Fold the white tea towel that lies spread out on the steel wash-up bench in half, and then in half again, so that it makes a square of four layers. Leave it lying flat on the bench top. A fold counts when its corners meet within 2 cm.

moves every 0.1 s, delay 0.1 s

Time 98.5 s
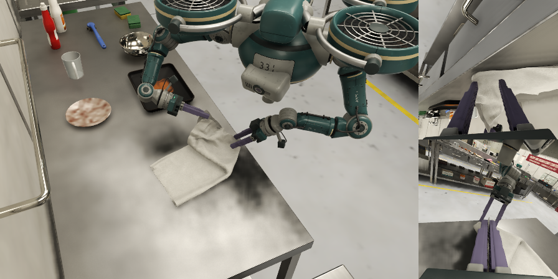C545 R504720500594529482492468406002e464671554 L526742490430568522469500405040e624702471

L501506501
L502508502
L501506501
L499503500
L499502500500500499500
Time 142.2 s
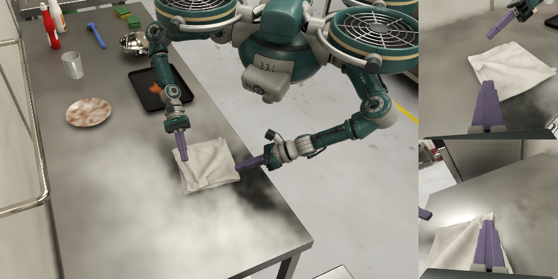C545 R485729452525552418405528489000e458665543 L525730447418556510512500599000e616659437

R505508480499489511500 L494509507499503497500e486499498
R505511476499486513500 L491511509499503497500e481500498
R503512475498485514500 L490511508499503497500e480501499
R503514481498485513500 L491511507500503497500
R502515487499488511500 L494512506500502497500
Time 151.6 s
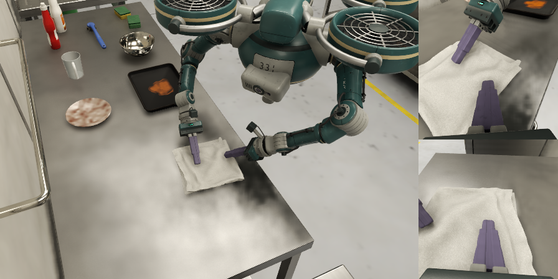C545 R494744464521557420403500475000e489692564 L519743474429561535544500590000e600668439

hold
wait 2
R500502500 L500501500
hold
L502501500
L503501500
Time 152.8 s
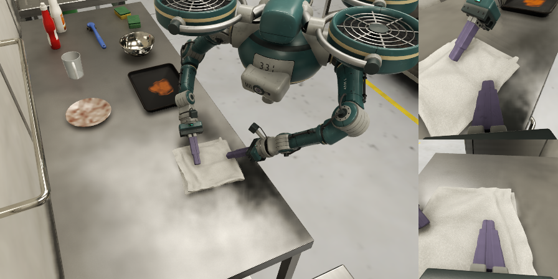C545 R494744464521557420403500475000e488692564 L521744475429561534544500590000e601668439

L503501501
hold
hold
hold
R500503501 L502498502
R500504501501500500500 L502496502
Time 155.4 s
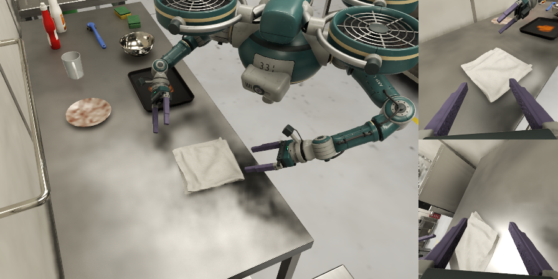C545 R460724488507544411451580536080e495681578 L536719446418551525529500596080e635668445

hold
L499500500
hold
hold
hold
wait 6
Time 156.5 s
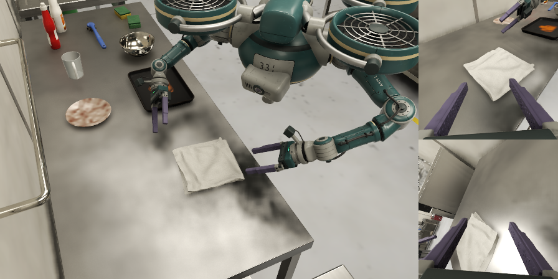C545 R460724488507544411452580536080e495681578 L536719445417551525529500596080e635668445

hold
hold
hold
hold
hold
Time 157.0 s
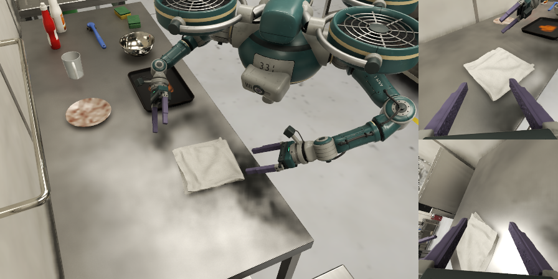C545 R460724488507544411451580536080e495681578 L536719445417551525529500596080e635668445

done
